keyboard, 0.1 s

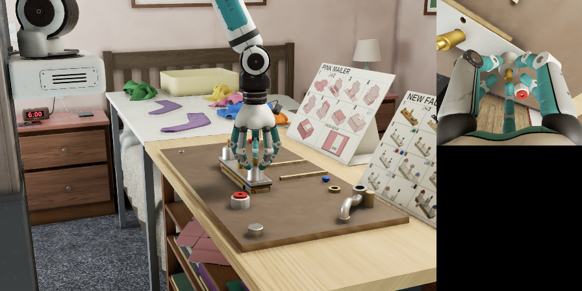R 84 364 1198, 0 100 0, -9 0 -100, 41, tips 0 -31 147, 28 -9 146, 17 22 147, -16 23 147, -29 -9 147. Base. Camera 457, -1 26 97, 100 2 0

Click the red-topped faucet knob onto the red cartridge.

> a5 r12 s12 z15 thumb 0 -1 0 index 1 0 0 middle 1 2 -1 ring -1 1 0
